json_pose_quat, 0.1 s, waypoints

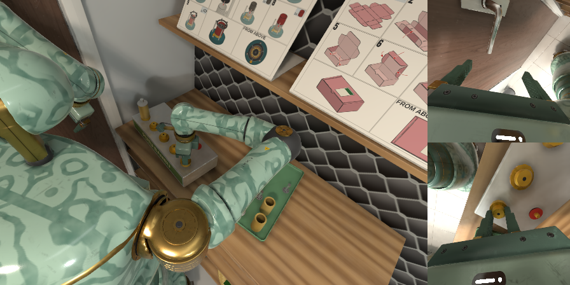R 405 -105 108, 0 0 -100, 97 26 0, 26. L 309 251 283, 2 67 -74, -25 -71 -65, 110. Base. Camera -31 -308 772, 63 15 -76, 32 -94 8
{"right": {"position": [0.405, -0.105, 0.108], "rotation": [0.001, 0.609, 0.793, -0.002], "gripper": 0.026}, "left": {"position": [0.309, 0.251, 0.283], "rotation": [0.357, -0.925, 0.123, 0.034], "gripper": 0.110}, "base": [0.000, 0.000, 0.000]}

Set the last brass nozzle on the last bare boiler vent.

{"right": {"position": [0.405, -0.104, 0.106], "rotation": [-0.004, 0.780, 0.626, -0.007], "gripper": 0.000}, "left": {"position": [0.310, 0.251, 0.283], "rotation": [0.355, -0.926, 0.123, 0.034]}, "base": [0.000, 0.000, 0.001]}
